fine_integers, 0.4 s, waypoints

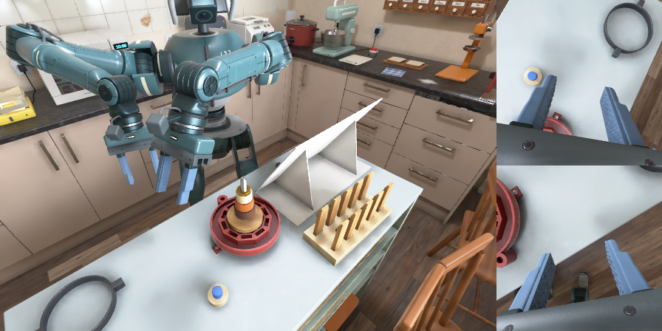R 485 -199 202, 30 6 -95, 18 -98 0, 55. L 637 -108 276, 35 -36 -86, -70 -71 0, 49. Base. Camera 1008 -19 617, -77 13 -63, 18 98 -2
48490,-19903,20241,-30599,-2798,-4783,5541,63745,-10782,27594,26385,-10847,7077,4887,0,0,0

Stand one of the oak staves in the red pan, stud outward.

48425,-19836,20293,-30608,-2800,-4798,5541,63694,-10734,27630,26381,-10851,7073,4887,1305,-2149,-4
